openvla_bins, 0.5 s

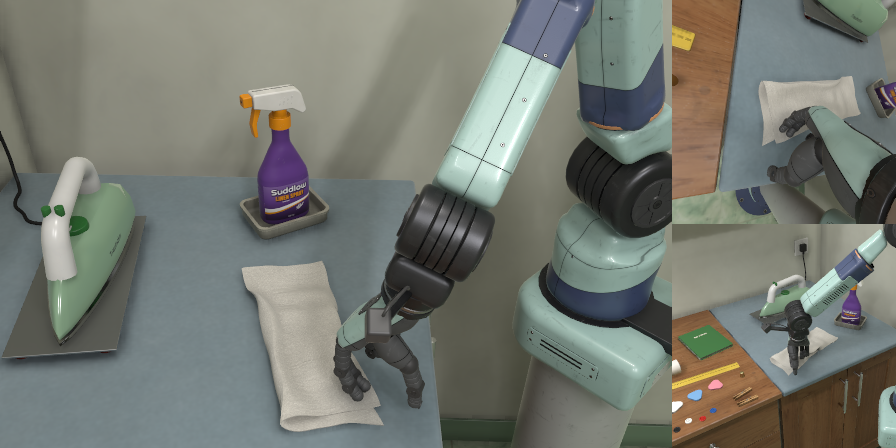R 57 192 783, 27 87 41, -81 -3 59, 57, tips 15 11 124, 24 83 126, 7 83 125, -10 40 66, -21 39 59. Camera 635, 0 -82 -57

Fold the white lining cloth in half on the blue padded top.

129 129 126 128 128 128 151 128 128 128 128 127 127 128 128 128 128 128 128 128 128 128
